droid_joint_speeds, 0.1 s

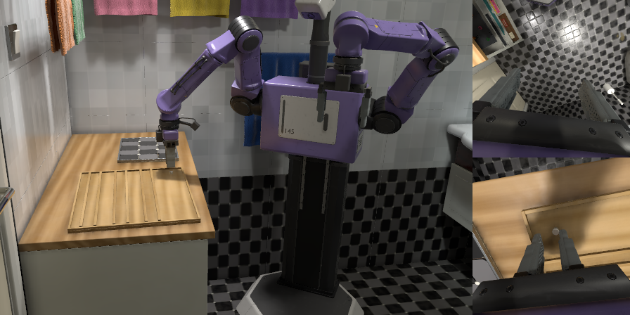R joints 150 -14 -46 135 61 -51 -10, 303 -429 48, -1 0 -100, 81 59 0, 27. L joints 152 28 49 84 0 -116 77, 486 173 317, 0 0 -100, 0 100 0, 94. Torso joints 653. Base. Camera 1621 366 597, -87 -36 -33, -39 92 3

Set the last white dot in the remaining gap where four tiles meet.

[-0.04, 0.07, 0.05, 0.02, 0.03, 0.12, -0.08, 0.71, 0.00, 0.00, 0.00, 0.00, 0.00, 0.00, 0.00, 0.00, 0.000, 0.000, 0.000, 0.00]
